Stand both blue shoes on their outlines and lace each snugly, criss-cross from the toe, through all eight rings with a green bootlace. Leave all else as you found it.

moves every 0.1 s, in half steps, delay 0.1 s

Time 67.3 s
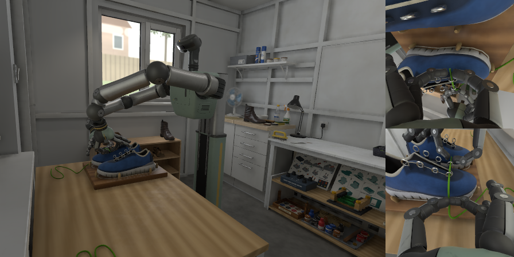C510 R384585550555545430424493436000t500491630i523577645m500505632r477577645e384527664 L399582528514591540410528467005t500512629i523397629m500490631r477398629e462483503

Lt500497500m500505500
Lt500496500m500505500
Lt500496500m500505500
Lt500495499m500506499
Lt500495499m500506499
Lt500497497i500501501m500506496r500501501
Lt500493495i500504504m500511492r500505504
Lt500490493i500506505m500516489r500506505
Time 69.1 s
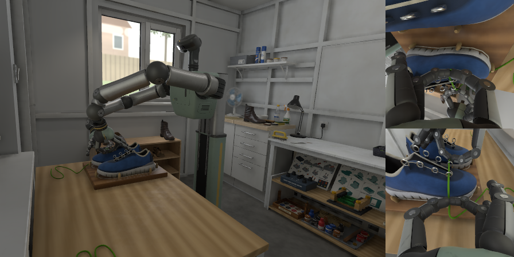C510 R384585550555545430424493436000t500491629i523583643m500505631r477583643e384527664 L399581528513591540410528467000t500508629i523413641m500496631r477417643e462483502

R508482497514502510500t500491500i500515490m500511499 L510476476494492501500i500503502r500502500
R511474494523502512500i500510492r500511492 L515462461486486501500i500502501r500503501
R515466491529502517500i500509492r500507494 L519452450480484500500i500502501
R517464491532504519500t500499500m500501500 L522454451473486497500r500503502
R515464491532504519500i500504497 L520464462469488495500i500502501
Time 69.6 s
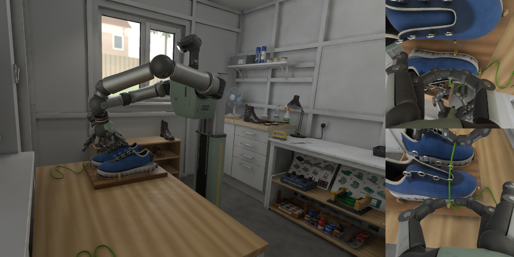C510 R387579548546566440423496436015t500483629i523601630m500516630r477601630e381519661 L403572517510596528415522453000t500508629i523415642m500496631r477420644e468474498

R515466491530502519500 L516476475471490495500
R515466491530502519500 L511484484479492496500m500515490r500501500
R513472494525502516500 L508490490489496498500t500495496i500496497m500509493r500494497
R509478494518502511500 L506496497496500499500t500503498i500489493m500498497r500486492
R506488497511502506500 L504496499t500508500i500484489m500490499r500478485
